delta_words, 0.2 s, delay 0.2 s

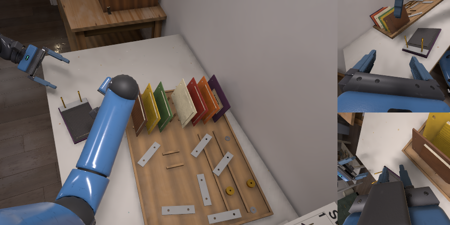R -121 650 521, -27 79 55, 83 48 -29, 32. L -324 676 625, 91 37 -18, -36 50 -79, 94. Base. Camera 758, 9 81 58, 99 -11 0

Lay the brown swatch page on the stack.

R right 52 up 22 near 35 tipaway 15 ccw 8 tipright 1 L right 0 B500500500
